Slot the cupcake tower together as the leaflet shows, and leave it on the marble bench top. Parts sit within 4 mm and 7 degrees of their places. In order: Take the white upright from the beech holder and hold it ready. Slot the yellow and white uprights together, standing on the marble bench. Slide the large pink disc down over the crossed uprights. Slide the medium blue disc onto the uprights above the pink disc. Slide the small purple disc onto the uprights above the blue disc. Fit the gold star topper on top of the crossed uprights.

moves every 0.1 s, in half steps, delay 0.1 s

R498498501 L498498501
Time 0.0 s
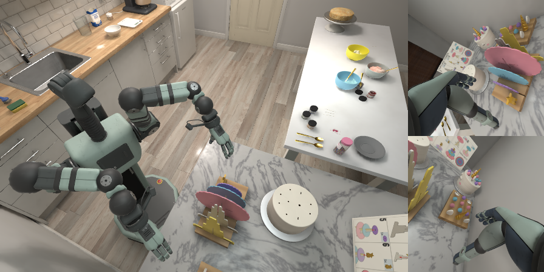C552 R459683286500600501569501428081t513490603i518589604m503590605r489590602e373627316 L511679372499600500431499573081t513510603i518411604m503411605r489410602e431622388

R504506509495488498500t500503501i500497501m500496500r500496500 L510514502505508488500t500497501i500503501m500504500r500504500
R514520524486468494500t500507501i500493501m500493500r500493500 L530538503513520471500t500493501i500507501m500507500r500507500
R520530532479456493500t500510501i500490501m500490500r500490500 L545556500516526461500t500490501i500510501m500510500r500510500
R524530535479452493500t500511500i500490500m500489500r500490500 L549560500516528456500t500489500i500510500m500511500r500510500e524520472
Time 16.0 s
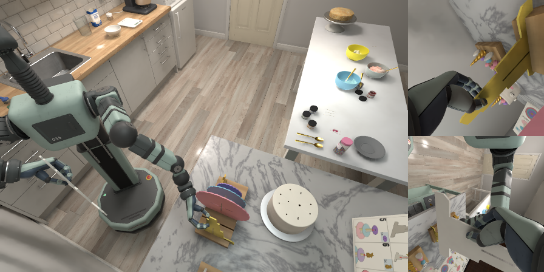C552 R389644321565571471535507593000t513532604i518544606m504543604r489541602e287588336 L499708308588524459546482587011t512473605i518449606m503449605r490449602e427634359

Lt500495500i500506500m500505500r500505500
Lt500495500i500506500m500505500r500505500
Lt500497500i500503500m500505500r500505500
Li500504499m500501500r500505500
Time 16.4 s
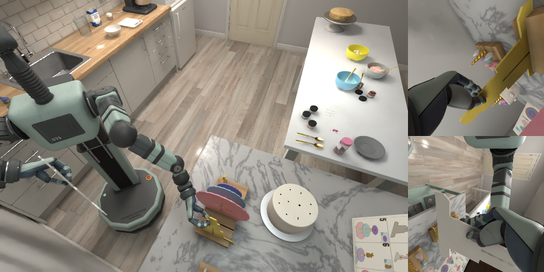C552 R388644321565571471535507593000t513532604i518544606m504543604r490540602e287588336 L498708308588524459546482587002t512469605i518454607m503454605r490455602e427634359

Lt501490497i499508497m500501499r500506500
Lt502483493i499511495m500502498
Lt502479491i499513495m500503498
Lr501504498
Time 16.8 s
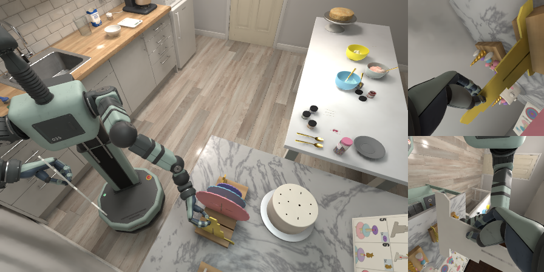C552 R389644321565571471535507593000t513532604i518544606m504543604r490540602e287588336 L498708308588524459546482587000t513468605i518455606m503456604r489459603e427634359

L497482503t502481492
L497454503i498513494
L499428501t501481492
L497414503
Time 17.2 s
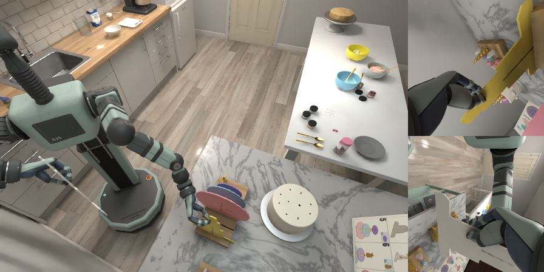C552 R389644321565571471535507593000t513532604i518544606m504543604r490540602e287588336 L498702308588524459546482587000t514467605i520455606m503457604r489460603e426631359

L497404503e482440513
L497392503e479434519
L499382501
L499376501500502500500
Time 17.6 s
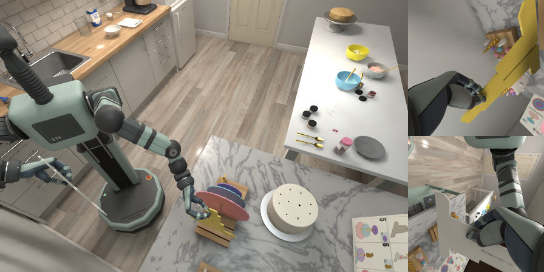C552 R389644321565571471535507593000t513532604i518544606m504543604r490540602e287588336 L498681308588524459546482587000t514468605i520456606m503457604r489459603e421618362

L499374501
L497372503
L496372501t500481492r501505497
L496372501
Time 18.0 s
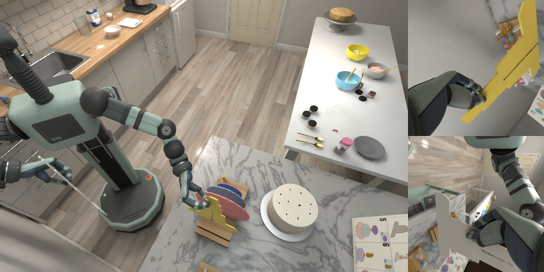C552 R389644321565571471535507593000t513532604i518544606m504543604r490540602e287588336 L499655308588525458546483587000t514468605i520456606m503457604r489459603e414604367

L499372501501500499500
L499374501
L497402503
L497450503
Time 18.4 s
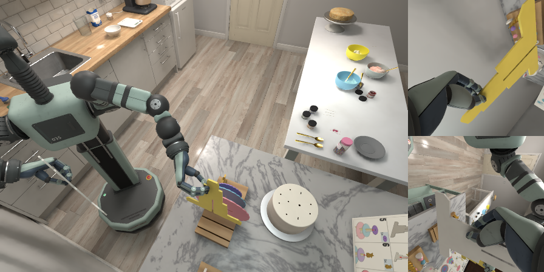C552 R388644321565570471535507593000t513532604i518544606m504543604r490540602e287588336 L498629307588525458546482587000t514468605i520456606m503457604r489460602e410595374

hold
L499500501499500499500i496513494
L499500501
hold
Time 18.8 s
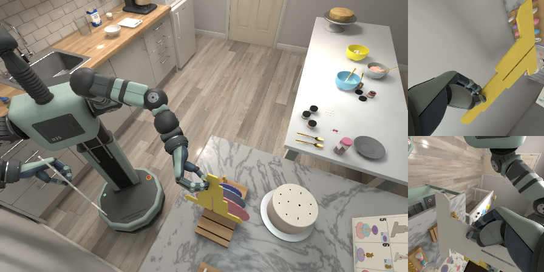C552 R389644321565571471535507593000t513532604i518544606m504543604r490540602e287588336 L498626308588524459546482587000t513467605i518455606m503457604r489460602e409593376

hold
hold
L496498504
L496498504
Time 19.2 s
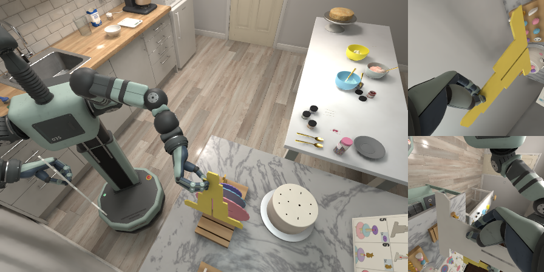C552 R388644322565571471535507593000t513532604i518544606m504543604r490540602e287588336 L498625308588524458546482587000t513467605i516455606m503457604r490461602e409593376

Lt500481492i501513495r501502499
hold
hold
Lt499481492i497514494 B500501501
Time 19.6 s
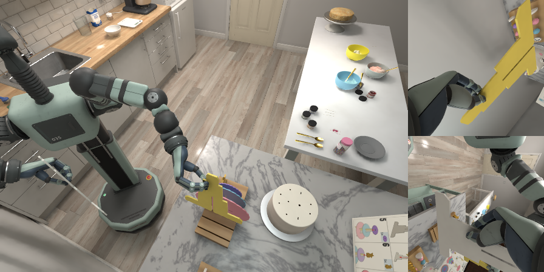C552 R389644321565571471535507593000t513532604i518544606m504543604r490540602e287588336 L498625308588524458546482587000t513467605i520455606m503457604r490459602e409593376

B499506503
B498513507
B497521511
B496528515
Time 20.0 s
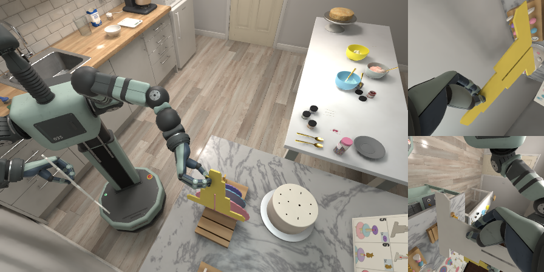C552 R391644323565570472534506594000t513532604i518544606m504543604r490540602e290588337 L501625311588524460545482587000t512467605i517455606m503456604r490460602e412593378

B494534519
B493539522
B492545525
B492550528
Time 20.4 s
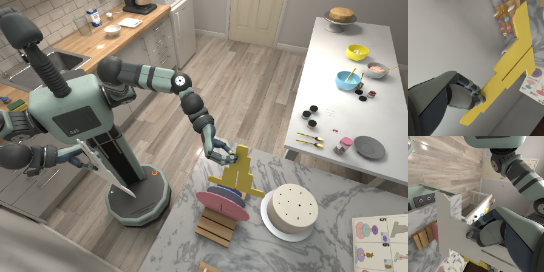C552 R411644336567571476528507596000t513532604i518544606m504543604r490540602e306588342 L521626330591524465540482590000t512467605i517455606m503456604r490460602e425593390

B491554530
B490557532
Rt499516494r500498499 B489561534
B489563536
